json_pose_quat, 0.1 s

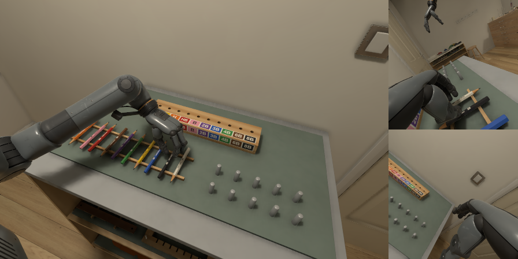R 565 -279 332, 0 1 -100, 92 38 0, 96, tips 17 -13 122, 29 106 123, 6 107 125, -18 107 121. L 487 184 70, -8 -30 -95, -32 91 -26, 20, tips 17 -29 124, 25 -65 124, 6 -65 125, -13 -40 67. Base. Camera 209 -131 562, 56 46 -69, 66 -75 4
{"right": {"position": [0.565, -0.279, 0.332], "rotation": [0.001, -0.556, -0.831, -0.003], "gripper": 0.096, "thumb": [0.017, -0.013, 0.122], "index": [0.029, 0.106, 0.123], "middle": [0.006, 0.107, 0.125], "ring": [-0.018, 0.107, 0.121]}, "left": {"position": [0.487, 0.184, 0.070], "rotation": [0.063, 0.154, -0.975, 0.144], "gripper": 0.020, "thumb": [0.017, -0.029, 0.124], "index": [0.025, -0.065, 0.124], "middle": [0.006, -0.065, 0.125], "ring": [-0.013, -0.040, 0.067]}, "base": [0.000, 0.000, 0.000]}

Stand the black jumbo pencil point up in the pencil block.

{"left": {"position": [0.486, 0.191, 0.050], "middle": [0.006, -0.066, 0.125], "ring": [-0.013, -0.041, 0.067]}}
